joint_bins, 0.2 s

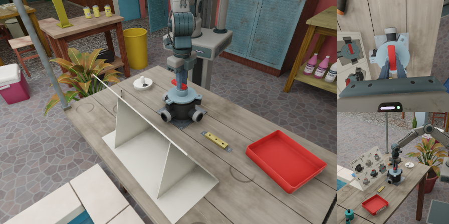R joints -12 48 24 78 -20 59 143, 609 269 151, 0 0 -100, -97 24 0, 18. Torso joints 593. Camera 1201 613 581, -63 -44 -65, -55 83 -3

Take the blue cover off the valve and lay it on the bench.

128 127 128 128 129 129 128 0 128
